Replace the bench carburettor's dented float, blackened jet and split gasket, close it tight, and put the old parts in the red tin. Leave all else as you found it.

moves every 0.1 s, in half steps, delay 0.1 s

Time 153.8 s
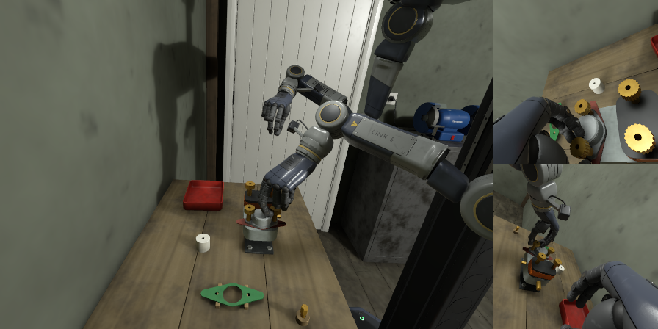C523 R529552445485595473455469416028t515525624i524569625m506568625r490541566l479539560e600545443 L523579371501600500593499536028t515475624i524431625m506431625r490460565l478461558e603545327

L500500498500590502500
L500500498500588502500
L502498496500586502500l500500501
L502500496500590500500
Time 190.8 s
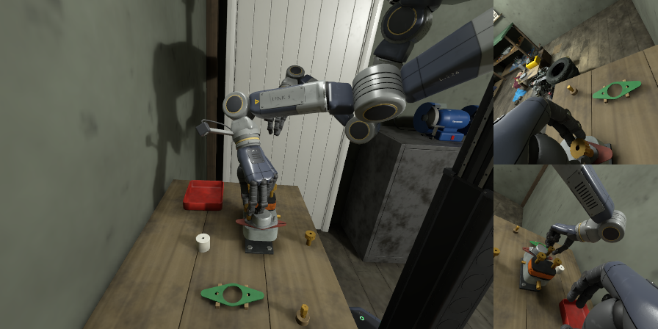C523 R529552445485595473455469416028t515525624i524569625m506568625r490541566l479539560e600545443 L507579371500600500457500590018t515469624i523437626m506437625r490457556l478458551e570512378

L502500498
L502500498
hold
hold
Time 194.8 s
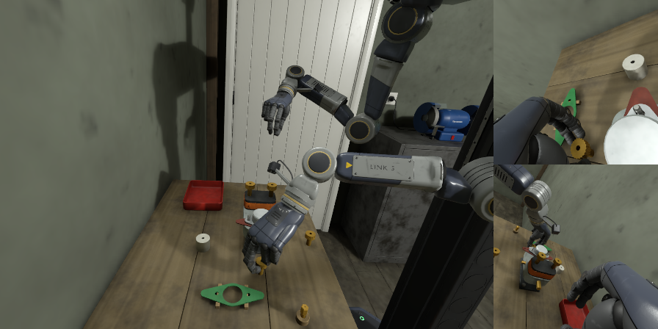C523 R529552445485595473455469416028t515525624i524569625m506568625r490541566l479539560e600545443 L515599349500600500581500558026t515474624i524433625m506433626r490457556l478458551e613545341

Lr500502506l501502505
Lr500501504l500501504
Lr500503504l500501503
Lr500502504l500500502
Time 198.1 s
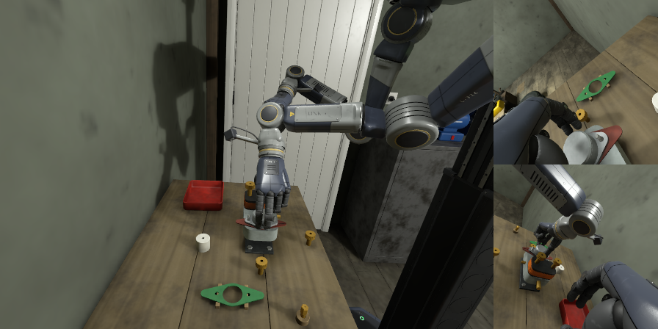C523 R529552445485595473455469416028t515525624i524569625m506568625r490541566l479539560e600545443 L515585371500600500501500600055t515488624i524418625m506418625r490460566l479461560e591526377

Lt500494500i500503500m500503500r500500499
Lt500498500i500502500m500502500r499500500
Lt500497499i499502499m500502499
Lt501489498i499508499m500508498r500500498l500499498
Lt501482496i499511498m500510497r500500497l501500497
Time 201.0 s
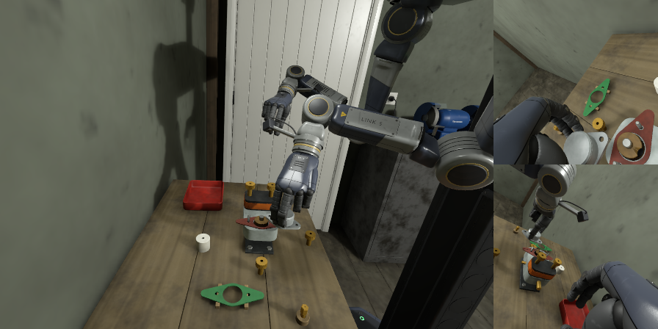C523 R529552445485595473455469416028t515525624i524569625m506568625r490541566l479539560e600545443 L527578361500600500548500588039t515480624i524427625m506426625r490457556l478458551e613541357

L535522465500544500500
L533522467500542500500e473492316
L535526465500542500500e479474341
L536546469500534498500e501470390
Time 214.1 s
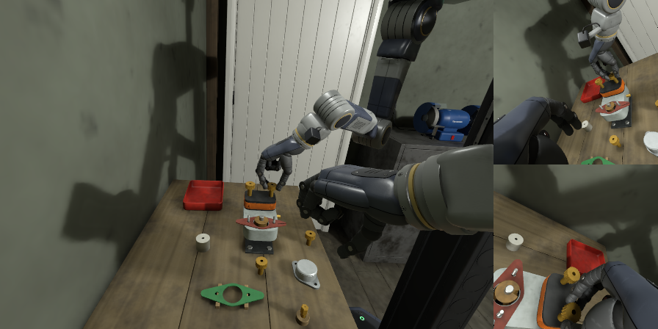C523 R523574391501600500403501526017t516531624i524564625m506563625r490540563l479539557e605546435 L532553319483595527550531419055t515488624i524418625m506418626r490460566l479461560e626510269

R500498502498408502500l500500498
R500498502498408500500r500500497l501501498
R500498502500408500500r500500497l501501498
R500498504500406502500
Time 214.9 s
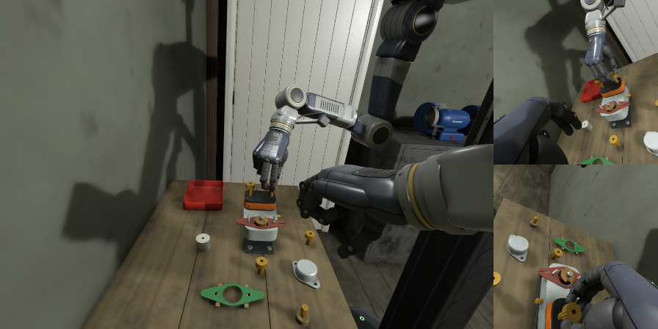C523 R522574392500600501464501407017t516531624i524563625m505563625r491541557l479540552e600545434 L532553319483595527550531419055t515488624i524418625m506418626r490460566l479461560e626510269

R502498500500390500500
R502498502500390500500
R502498502502390500500t498517494r500502499l500501499
R502498502502410498500t499510497i499496499m500495498r500501500
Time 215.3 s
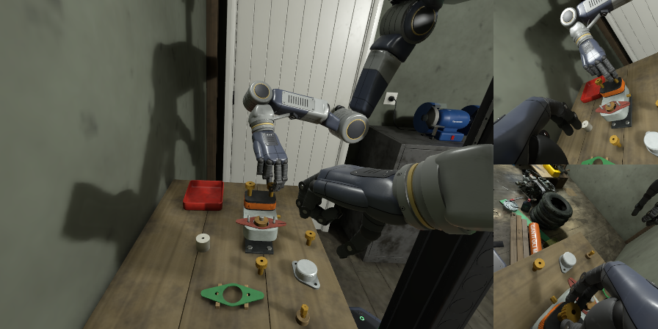C523 R522574391499600500544500410017t516531624i524563625m507563625r490542557l479541551e579540431 L532553319483595527550531419055t515488624i524418625m506418626r490460566l479461560e626511269

R502498502502452498500t500501500i500499500m500499500r500499500l500499500
R504498502502484500500t500498500i500501500m500501500l500499501
R504500502500496500500t500497500i500502500m500502500r500499500
Rt499497500i500504500m500504500
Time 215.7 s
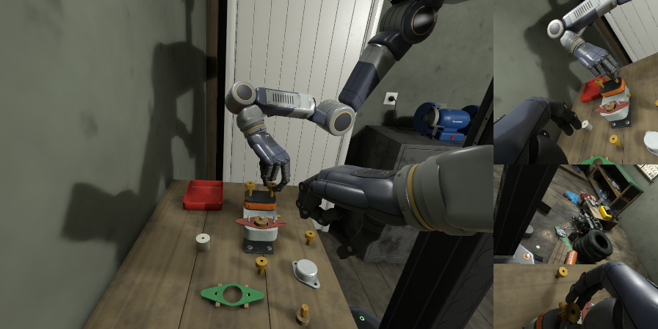C523 R522574391500600500577500436019t517529625i524564625m507564625r490541556l478541551e569535430 L532553319483595527550531419055t515488624i524418625m506418626r490460566l479461560e626510269

Rt500497500m500504500
Ri500501500
Rt499498500r500499502l501499502
R502498504500520500500i499500500r500499506l501499505
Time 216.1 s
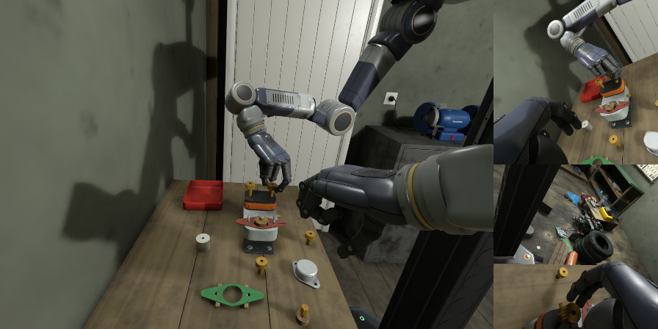C523 R522574391500600500577500436027t516526625i524568625m507568625r490541557l478541552e569535430 L532553319483595527550531419055t515488624i524418625m506418626r490460566l479461560e626510269

R502498504500564500500r500499505l500500504
R504500504500596500500i500501500l500499503
R504500504500606500500r500500502l500500502
R504498502500608500500r500500502
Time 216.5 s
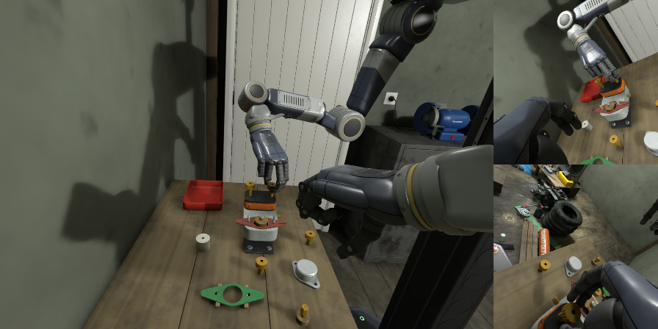C523 R522574391500600500535500406028t515525625i524568625m507569625r490540562l478539556e578540431 L532553319484595527550531419055t515488624i524418625m506418626r490460566l479461560e626510269

R504498502500608500500r500500502l501500502
R502500502500608502500r500500502
R502500502500608502500r500500502l500500502
R504498500498604500500r500500502
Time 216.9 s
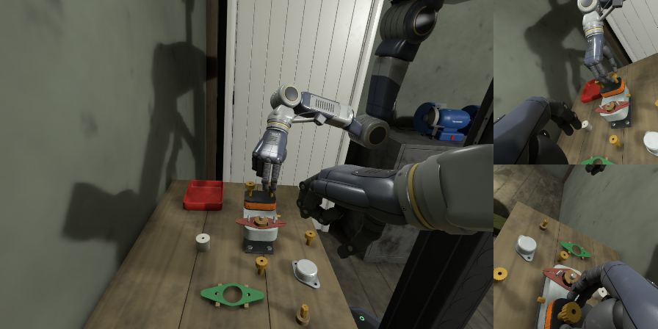C523 R522574392500600501456501410028t515525625i524568625m507569625r490540564l479539558e599545433 L532553319483595527550531419055t515488624i524418625m506418626r490460566l479461560e626510269

R504498500498596500500l500500501
R502500500500592502500
R502500500500590502500
R502500500498590500500
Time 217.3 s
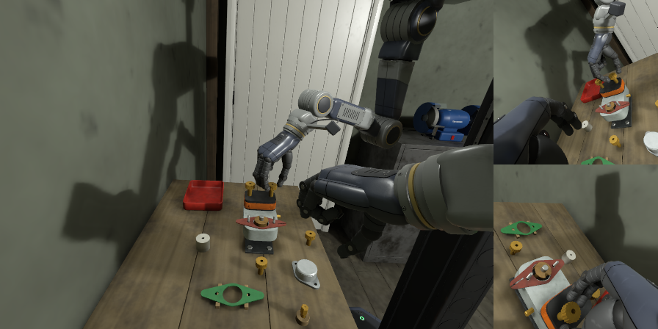C523 R523574392500600501407500462028t515525625i524568625m507569625r490540566l478539560e612545437 L532553319483595527550531419055t515488624i524418625m506418626r490460566l479461560e626510269

R502500500498596500500
R500500500500604500500
R498498500500608500500
R500498502500610500500t500502500m500499500
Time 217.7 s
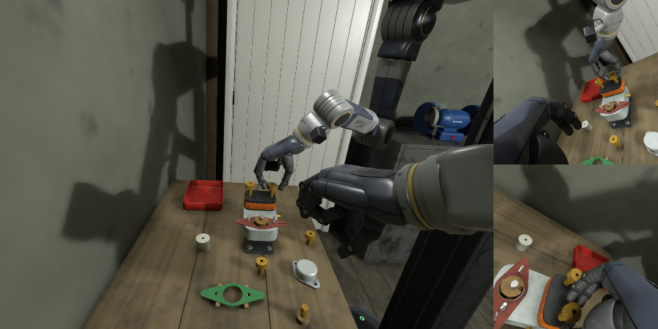C523 R523574391500600500406500535028t515525625i524568625m507569625r490540566l478539560e606546435 L532553319483595527550531419055t515488624i524418625m506418626r490460566l479461560e626511269

R502498502500596500500t500506500i500496500m500495500
R502498502500574498500
R502500502500546498500t499506500m500495500
R502500504500522498500t500500499i500496501m499500500
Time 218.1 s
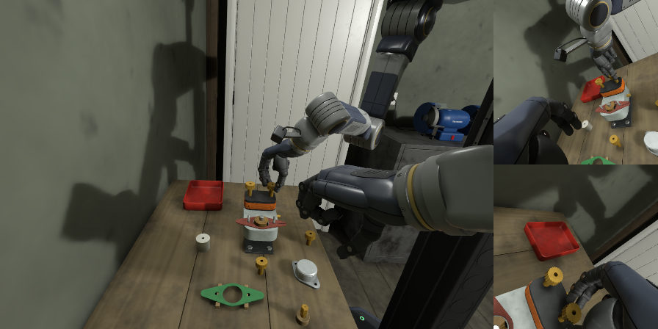C523 R522574391499600500445500584021t515529625i524565625m507565626r490540566l478539560e592543424 L532553319483595527550531419055t515488624i524418625m506418626r490460566l479461560e626510269

R502500504500492498500i500496500m500500499
R502500504500464500500t501507498i499499499m500496498
R502500502500436500500t501514497i499497498m500493498r500500498l501500498
R504498502500410500500t501517496i499496498m499493498r500500497
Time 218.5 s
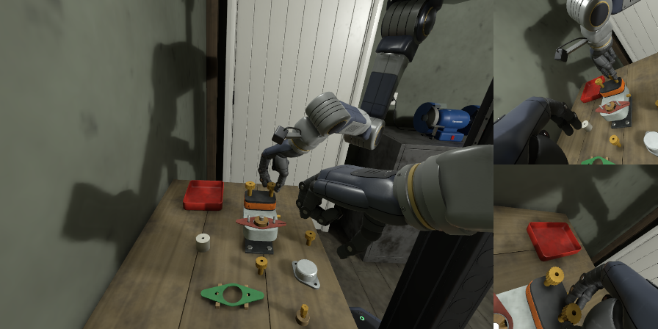C523 R522574391500600500434500575019t516529624i524564625m507564625r490540566l478539560e592543425 L532553319483595527550531419055t515488624i524418625m506418626r490460566l479461560e626510269

R504498504500396500500t500515496l501500497
R502498504500392500500t499515495i499494498m500492497r500500497
R500498504500396502500t499516495i499493498m500491497r500500497l501500498
R500498504500404502500i498492498r500500497l500500498
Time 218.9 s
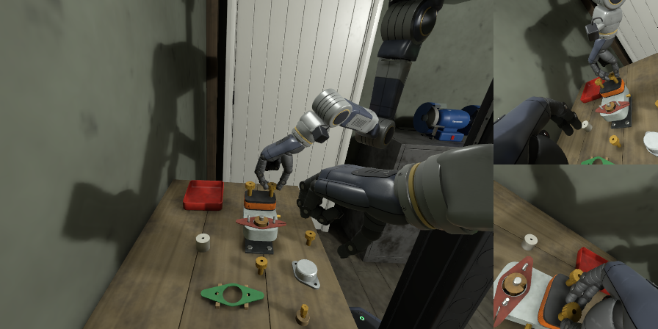C523 R523574391501600500400501508017t517532624i524564625m506564625r490540562l479539556e606546436 L532553319483595527550531419055t515488624i524418625m506418626r490460566l479461560e626510269

R500498504500408502500t498517495r500500497l500500498
R500498504498410500500l500500498
R500500504498410500500r500501497l500501498
R500500504500404500500
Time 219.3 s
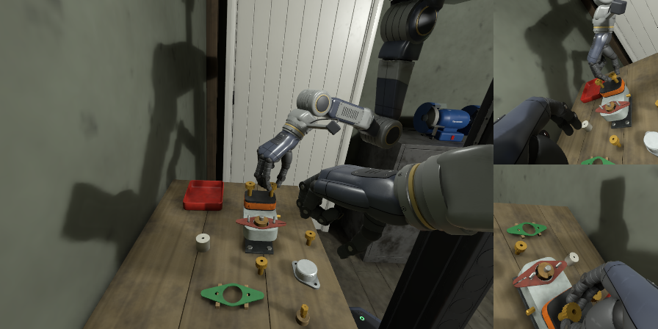C523 R523574391500600501418500443017t517532624i523564625m506564625r490540559l479539554e611545437 L532553319483595527550531419055t515488624i524418625m506418626r490460566l479461560e626511269

R498500502500396498500
R498500502500392498500t497516494r499501499l500501498
R500500502498390498500
R500500502498390498500
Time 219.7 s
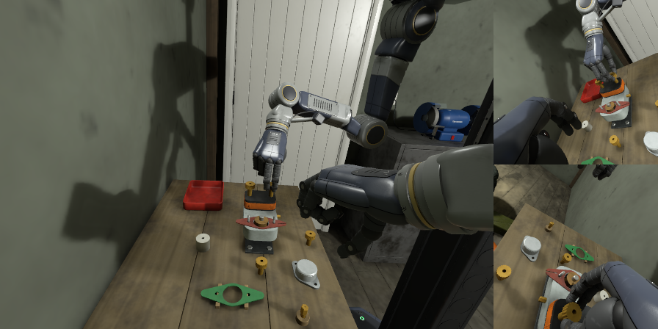C523 R523574392499600501481501402017t516532624i523564625m506564625r490541557l478541552e598545433 L532553319483595527550531419055t515488624i524418625m506418626r490460566l479461560e626511269

R500498500500390498500i500493498r500501499l500501499e396470484
R500498500502390498500
R500498500502392498500t498514496i499494498m500493497
R500498500500426498500t499506499i499498500m500497499
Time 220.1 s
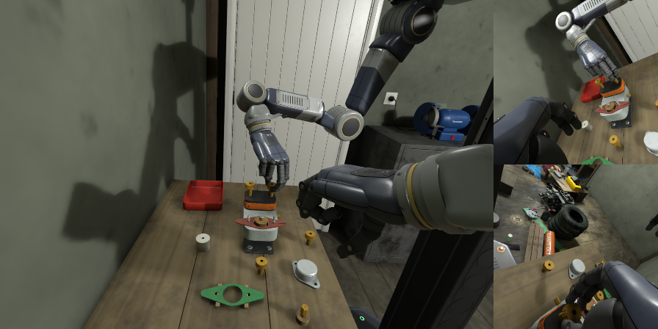C523 R522574392499600500559501419017t516531624i524563625m506563625r490542556l478542551e577539431 L532553319483595527550531419055t515488624i524418625m506418626r490460566l479461560e626511269

R502498500500468498500t500499500i499501500m500501500r500499501l500499500
R502498502500490500500t500498500i500502500m500502500
Rt500497500i500503500m500504500
Rt500497500i500504500m500504500
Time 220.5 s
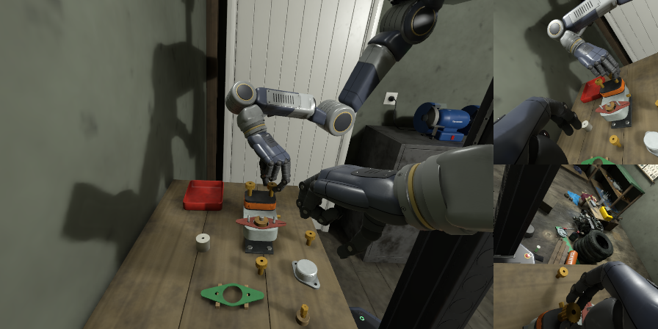C523 R522574391499600500577500436021t516529625i524565625m506565625r490541557l478541551e569535430 L532553319483595527550531419055t515488624i524418625m506418626r490460566l479461560e626511269

hold
R502498502500504500500t499497500i500501500r500500502l500500503
R504498502500538500500r500501505l501499503
R504500502500580500500r500500505l501498506
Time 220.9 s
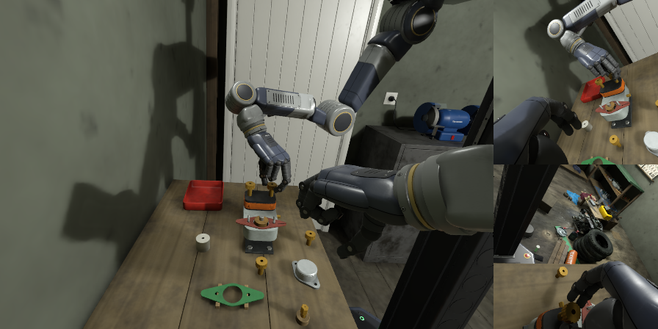C523 R522574391499600500574501433027t516526625i524569625m506568625r490541558l478541552e569535430 L532553319483595527550531419055t515488624i524418625m506418626r490460566l479461560e626511269

R504500504500602500500m501500500l501499504
R504498504500608500500r500500502l500500503
R504498504498608500500r500500502l500500502
R502500502498608500500r500500502
